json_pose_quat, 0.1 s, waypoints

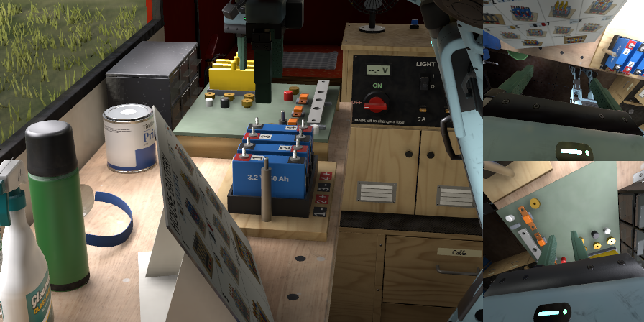R 502 -286 188, 0 1 -100, 99 -16 0, 29. L 375 339 346, 0 0 -100, 0 -100 0, 110. Base. Camera 228 1389 669, 16 -91 -39, -99 -17 -2
{"right": {"position": [0.502, -0.286, 0.188], "rotation": [0.005, -0.761, -0.649, -0.006], "gripper": 0.029}, "left": {"position": [0.375, 0.339, 0.346], "rotation": [0.000, 1.000, 0.000, -0.001], "gripper": 0.110}, "base": [0.000, 0.000, 0.000]}

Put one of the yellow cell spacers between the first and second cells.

{"right": {"position": [0.542, -0.379, 0.185], "rotation": [0.002, -0.959, -0.282, -0.005]}, "left": {"position": [0.375, 0.339, 0.345], "rotation": [0.000, 1.000, 0.000, 0.000]}}
